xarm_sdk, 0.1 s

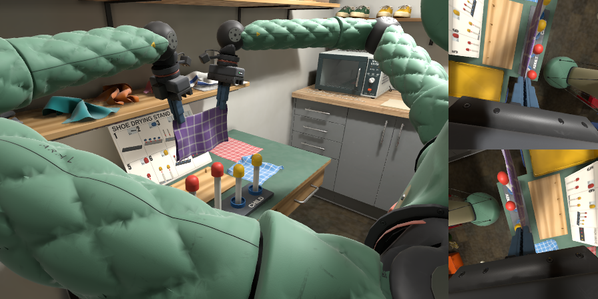R 706 -201 393, 0 23 -97, 100 -1 0, 3. L 707 -30 392, 0 -22 -98, -100 1 0, 3. Base. Camera 109 451 645, 61 -68 -42, -75 -67 0
right.set_servo_cartesian([705.5, -200.9, 392.8, -179.9, -13.2, 89.6])
right.set_gripper_position(21)
left.set_servo_cartesian([707.1, -30.5, 392.1, -179.9, -12.7, -90.7])
left.set_gripper_position(21)
base.move(0.0, 0.0, 0.0)

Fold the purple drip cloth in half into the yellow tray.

right.set_servo_cartesian([705.8, -200.2, 392.9, -179.8, -13.2, 89.6])
right.set_gripper_position(42)
left.set_servo_cartesian([707.4, -29.6, 391.9, -180.0, -12.6, -90.7])
left.set_gripper_position(40)
base.move(0.9, 28.4, 0.0)
